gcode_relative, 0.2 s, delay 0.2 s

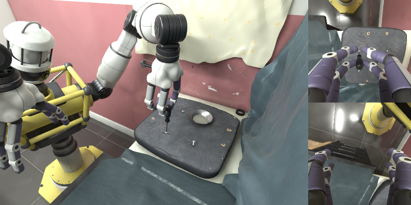R 479 -83 183, 0 0 -100, -58 81 0, 202, tips 29 -117 235, 29 116 235, -29 116 235, -29 -116 235. L 668 389 222, -12 4 -99, -29 95 7, 11, tips 29 19 235, 29 -18 235, -29 -22 235, -29 23 236. Camera 1106 -32 672, -62 53 -58, 65 76 0

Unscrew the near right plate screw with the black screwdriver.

T1 G91 G1 X-0.1 Y-0.1 Z0.0
T2 G91 G1 X0.3 Y-0.4 Z0.3 A-0.2 B-0.4 C2.0 S11.8
